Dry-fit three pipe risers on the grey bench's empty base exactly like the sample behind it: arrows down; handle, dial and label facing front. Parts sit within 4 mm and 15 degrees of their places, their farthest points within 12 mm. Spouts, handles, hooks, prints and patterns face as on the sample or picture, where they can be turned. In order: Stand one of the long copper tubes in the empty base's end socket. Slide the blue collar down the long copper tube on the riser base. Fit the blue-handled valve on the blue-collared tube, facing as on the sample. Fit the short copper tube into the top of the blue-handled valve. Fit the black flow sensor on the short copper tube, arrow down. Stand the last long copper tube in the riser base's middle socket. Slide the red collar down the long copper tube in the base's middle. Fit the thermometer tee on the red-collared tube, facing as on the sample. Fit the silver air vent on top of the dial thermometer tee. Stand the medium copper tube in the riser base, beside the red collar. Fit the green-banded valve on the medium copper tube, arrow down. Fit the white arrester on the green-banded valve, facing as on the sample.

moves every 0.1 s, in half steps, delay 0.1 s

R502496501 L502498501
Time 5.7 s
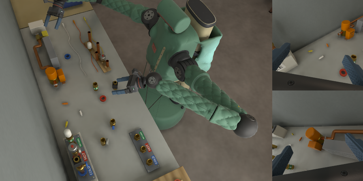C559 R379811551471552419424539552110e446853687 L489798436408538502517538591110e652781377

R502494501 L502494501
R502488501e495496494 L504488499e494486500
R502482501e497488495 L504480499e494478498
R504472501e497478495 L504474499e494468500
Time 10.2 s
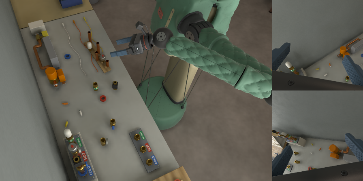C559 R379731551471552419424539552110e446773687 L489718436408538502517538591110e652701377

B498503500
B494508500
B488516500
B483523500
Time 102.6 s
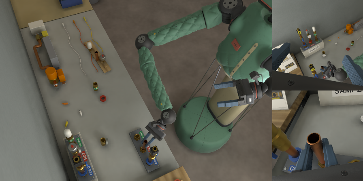C559 R533852373440552439429500570021e532806527 L594718381408538501517538591110e757700324

hold
hold
hold
hold
R501496504
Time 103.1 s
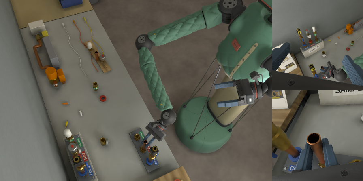C559 R533852372440552439429500570021e532807527 L594718381408538501517537591110e757700324

R500496508
hold
hold
hold
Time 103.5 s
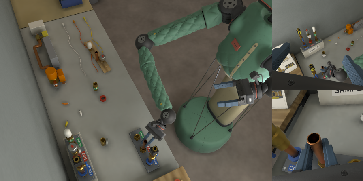C559 R532852373440552439429500570021e532807527 L594718381408538502517538591110e757700324

R500494500
R499494498
R498498499
R499502502
R501508502
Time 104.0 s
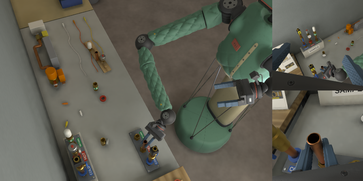C559 R532853372440552439429500570021e532807527 L594718381408538502517537591110e757700324

R501510502
R501516502
R501520502
R501524502
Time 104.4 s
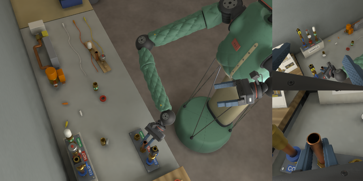C559 R532855372440552439429500570021e533808527 L594718381408538501517538591110e757700324

R501526502
R501526502
R499522502
R499516502
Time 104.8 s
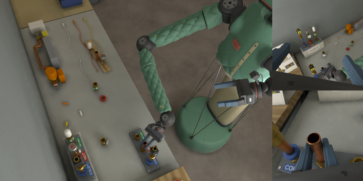C559 R532859372440552439429500570021e534810527 L594718381408538502517538591110e757700324

hold
hold
hold
R501506502
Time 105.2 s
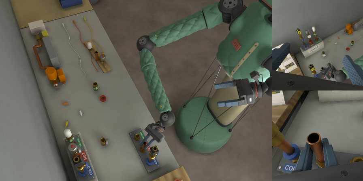C559 R532859372440551439429500570021e534810527 L594718381408538502517538591110e757700324

R501496502
R501494502
hold
hold
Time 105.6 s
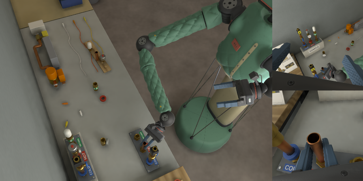C559 R532859372440552439429500570021e534810527 L593718381408538502517537591110e757700324

hold
R503494503499500502540
R501494502500500500540
R501494502500500500540
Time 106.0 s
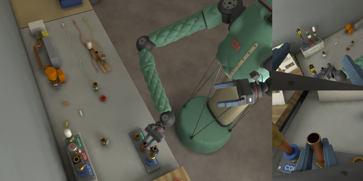C559 R532859372440552439429499570023e534810527 L594718381408538501517538591110e757700324

R501496504500500500531
hold
hold
hold
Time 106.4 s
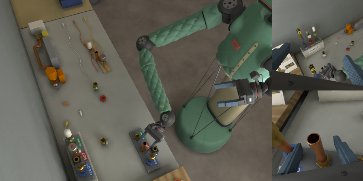C559 R532858372440552439429500570064e534810527 L594718381408538502517537591110e757700324

hold
R506490508
R513480514
R521468523
R527460529
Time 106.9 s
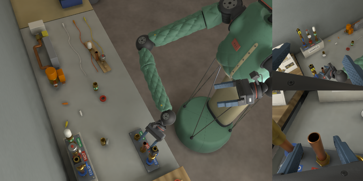C559 R534856374440552439429500570064e533809528 L594718381408538502517537591110e757700324

R530456532
R528456531
R518462532500502500500
R504472537500504500500
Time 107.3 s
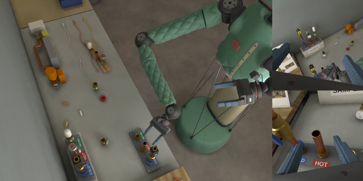C559 R539848380440552439429500570064e532807532 L594718381408538502517538591110e757700324

R482484549500506500500
R466492561500506500500
R447500574500508500500
R439506582500508500500
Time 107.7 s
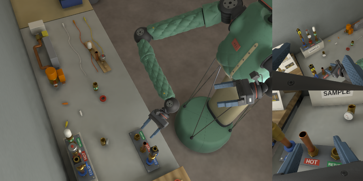C559 R535846390438552442431499573064e530805540 L594718381408538502517537591110e757700324

R429512588500510500500
R424516588501510498500
R425516586501510498500
R425518585500510500500
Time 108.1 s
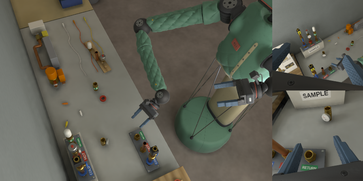C559 R520849408434553446437500577064e529803557 L594718381408538502517538591110e757700324

R425520586500512500500
R425520586500512500500
R425518586500510500500e507484562
R425518586500510500500e507482560
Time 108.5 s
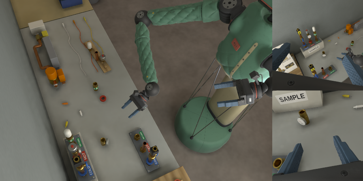C559 R504853425430553452443500582064e530801574 L594718381408538502517537591110e757701323

R422518588500510500500e510484559
R425522586500510500500e512490553
R422522588500510500500
R426524583500510500500
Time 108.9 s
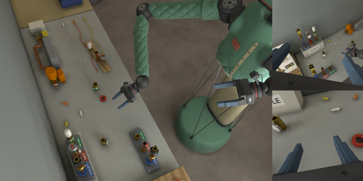C559 R488858443427553457449500586064e533797587 L594718381408538502517537591110e757701323

R432524578500510500500
R440526570500510500500
R450526558500508500500
R461528547500506500500
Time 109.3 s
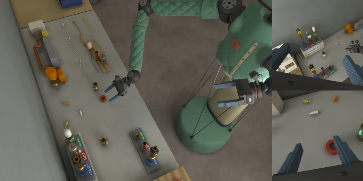C559 R474864458425553462455500589064e536796597 L594718381408538502517537591110e757701323

R477524531500504500500
R489520518
R496510507500502500500
hold
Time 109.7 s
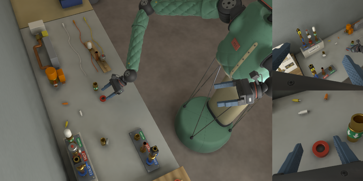C559 R469869463424554464457500590064e537797600 L594718381408538502517538591110e757701323

hold
hold
R498508501
R492518498
R489532495
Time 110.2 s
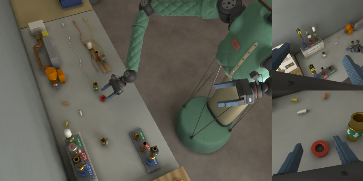C559 R468870463424554464458500591064e537798599 L594718381408538502517538591110e757701323

R486538492
R487538494
R490526497
R498512501
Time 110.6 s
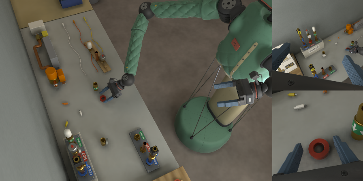C559 R465878461424554464457500591064e537802595 L593718381408538502517537591110e757701323

hold
hold
hold
R499498502500500500460
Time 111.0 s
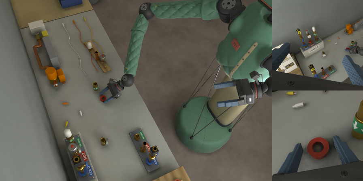C559 R465879461424554464457500590064e538803595 L594718381408538502517538591110e757702323

R499498502500500500460
R501498502500500500460
R502498501500500500460
R501498502500500500490
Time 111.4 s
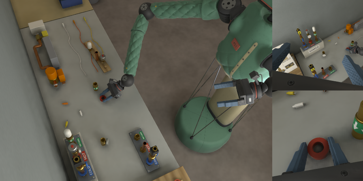C559 R465879461424554464457500590042e538803595 L594718381408538502517537591110e757701323

R501498502500500500490
R501498502500500500490
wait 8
R502488501
R502476499500498500500
R510462488e490482493
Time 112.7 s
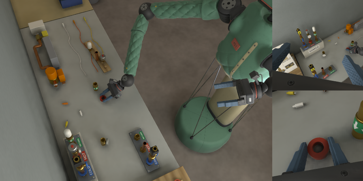C559 R465879461424554464457500590042e537803595 L594718381408538502517537591110e757701323

R522456475500496500500e487482486
R536450454498494499500e484486475
R546452441500492500500
R559452426500490500500
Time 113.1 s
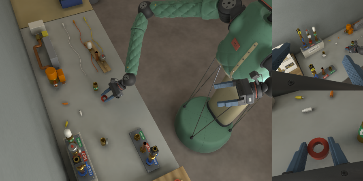C559 R469871456425554462455500589042e535799594 L594718381408538501517538591110e757701323

R565454419500490500500
R568456416500490500500
R569458414498490499500
R567460413498490499500
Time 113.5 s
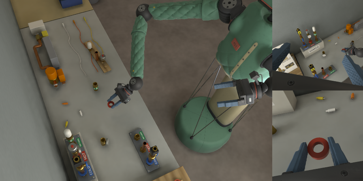C559 R484861437428554456448500586042e531799582 L594718381408538502517537591110e757701323

R568462416500490500500
R569462414500490500500
R569464414500490500500
R569462412500490500500e487498417
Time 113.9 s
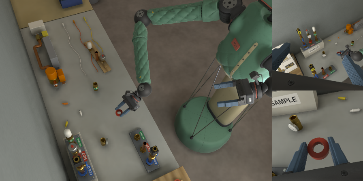C559 R497853419431554451442500582042e529800568 L594718381408538501517538591110e757701323

R569462414500490500500e489496416
R571462412498490499500e492498414
R571466414498490499500
R571466414500490500500
